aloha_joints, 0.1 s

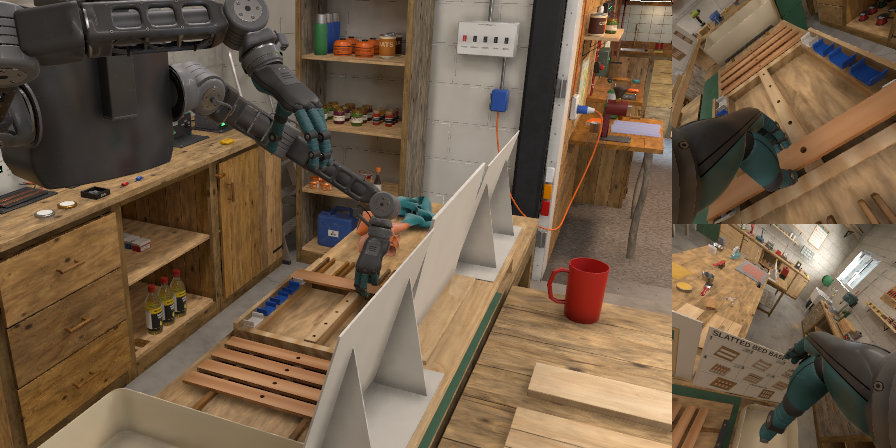R joints 121 17 -100 84 -95 77 -112, 592 9 590, 0 0 -100, 100 0 0, 96, tips 15 -12 123, 21 106 124, 4 106 125, -13 107 122. L joints -18 60 1 80 89 -68 -92, 325 550 72, -10 21 -97, -29 93 23, 32, tips 16 -23 125, 24 -70 125, 7 -70 125, -11 -43 56. Torso joints 603. Base. Camera 1316 -745 866, -61 71 -35, 76 65 2
[-0.319, 1.041, 0.016, 1.392, 1.554, -1.188, -1.605, 0.33, 0.016, -0.023, 0.125, 0.024, -0.070, 0.125, 0.007, -0.070, 0.125, -0.011, -0.043, 0.056, 2.111, 0.293, -1.751, 1.470, -1.653, 1.351, -1.947, 1.00, 0.015, -0.012, 0.123, 0.021, 0.106, 0.124, 0.004, 0.106, 0.125, -0.013, 0.107, 0.122, 0.603, 0.000, 0.000, 0.000]

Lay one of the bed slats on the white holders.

[-0.298, 1.016, 0.030, 1.339, 1.610, -1.221, -1.678, 0.18, 0.019, -0.058, 0.111, 0.022, -0.052, 0.121, 0.005, -0.054, 0.119, -0.011, -0.043, 0.056, 2.111, 0.294, -1.751, 1.470, -1.653, 1.351, -1.948, 1.00, 0.015, -0.012, 0.123, 0.021, 0.106, 0.124, 0.004, 0.106, 0.125, -0.013, 0.107, 0.122, 0.603, 0.000, 0.000, 0.000]
